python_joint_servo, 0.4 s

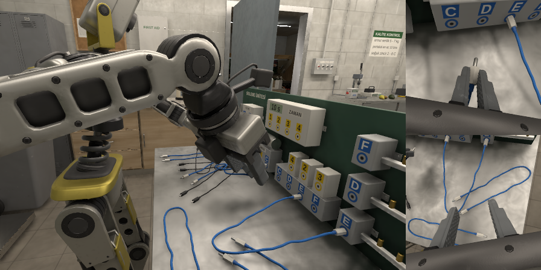R joints 114 114 -101 129 -85 70 -9, 342 -394 286, 53 24 -81, 42 -91 0, 45. L joints 52 13 -77 90 -160 65 55, 520 -53 93, 61 -27 -74, -40 -92 0, 12. Torso joints 473. Base. Camera 198 -696 445, 20 94 -29, 98 -20 1
right.servo_j([1.993, 1.985, -1.757, 2.249, -1.479, 1.217, -0.161])
right.gripper.move(0.045)
left.servo_j([0.912, 0.235, -1.347, 1.568, -2.789, 1.126, 0.958])
left.gripper.move(0.012)
torso.move(0.473)
base.move(0.000, 0.000, 0.000)

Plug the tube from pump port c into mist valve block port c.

right.servo_j([1.992, 1.986, -1.759, 2.250, -1.480, 1.214, -0.162])
left.servo_j([1.013, 0.067, -1.474, 1.271, -2.841, 1.221, 1.350])
left.gripper.move(0.000)
